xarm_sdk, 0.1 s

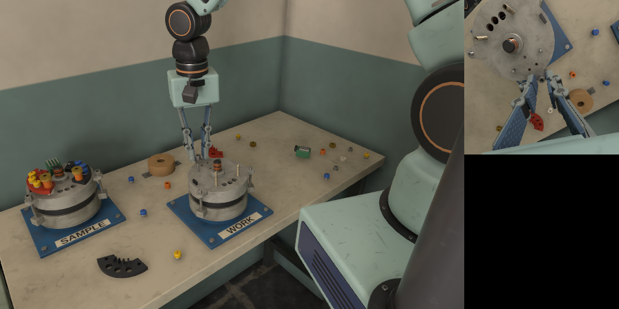R 452 231 125, 0 -1 -100, 0 100 -1, 18. Base. Camera -203 349 513, 82 -25 -52, -29 -96 0
arm.set_servo_cartesian([451.7, 230.6, 124.8, -179.5, 0.2, -179.9])
arm.set_gripper_position(112)
base.move(0.0, 0.0, 0.0)

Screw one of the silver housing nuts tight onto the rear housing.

arm.set_servo_cartesian([451.8, 231.0, 125.1, -179.6, 0.2, -178.0])
arm.set_gripper_position(1)
base.move(-0.1, 0.0, 0.0)
